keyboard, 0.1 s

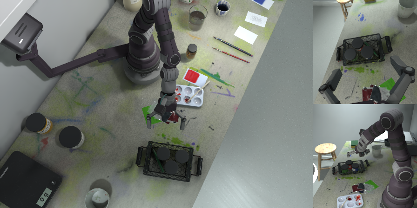R 36 746 151, -3 74 -67, -100 0 5, 92. Camera 913, 1 95 30, 100 -1 0

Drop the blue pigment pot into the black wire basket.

esc
